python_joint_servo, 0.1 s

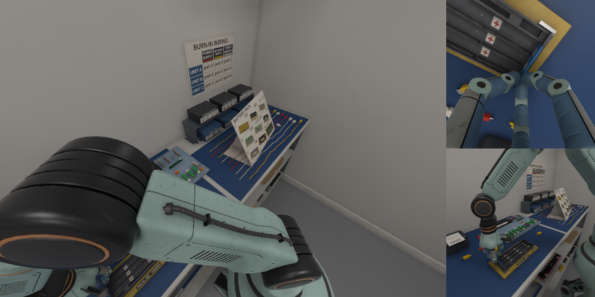R joints -48 35 99 -12 42 -33, 334 378 49, 2 -4 -100, 0 100 -4, 0, tips 0 -9 147, 6 5 146, -6 5 146. Torso joints 286. Base. Camera 26 149 680, 47 -53 -70, -75 -66 0
arm.servo_j([-0.844, 0.608, 1.734, -0.203, 0.742, -0.578])
arm.gripper.move(0.000)
arm.move_thumb(0.000, -0.009, 0.147)
arm.move_index(0.006, 0.005, 0.146)
arm.move_middle(-0.006, 0.005, 0.146)
torso.move(0.286)
base.move(0.000, 0.000, 0.000)

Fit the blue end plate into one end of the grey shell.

arm.servo_j([-0.848, 0.608, 1.738, -0.220, 0.737, -0.560])
arm.move_thumb(0.000, -0.010, 0.147)
arm.move_index(0.007, 0.006, 0.146)
arm.move_middle(-0.007, 0.006, 0.146)
